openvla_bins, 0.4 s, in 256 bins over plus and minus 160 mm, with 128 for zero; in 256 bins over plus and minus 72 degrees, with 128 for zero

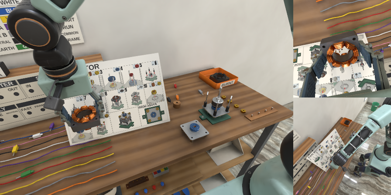R -189 57 464, -4 64 77, -94 23 -25, 79. Base. Camera 489, -6 -81 -59

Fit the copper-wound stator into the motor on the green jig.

210 101 141 128 128 128 126 128 128 128
